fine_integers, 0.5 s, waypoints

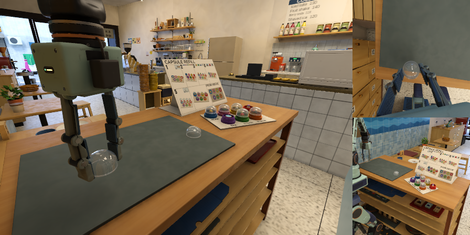R 403 240 105, 1 1 -100, 39 -92 0, 51. Base. Camera 135 304 272, 69 -63 -35, -67 -74 1
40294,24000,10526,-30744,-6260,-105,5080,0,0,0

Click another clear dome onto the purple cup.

42720,4188,10465,-31303,1664,-124,4644,-17,-1,0
